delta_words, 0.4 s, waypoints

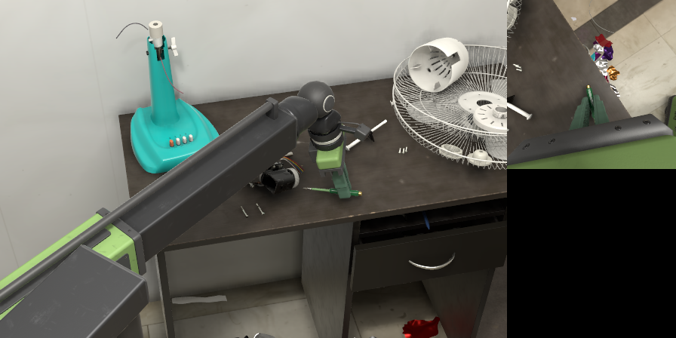R 181 1284 1303, 28 96 0, -15 4 -99, 12. Camera 1314, -1 68 73, 100 1 0

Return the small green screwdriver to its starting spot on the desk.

R down 14 tipright 1 close 12
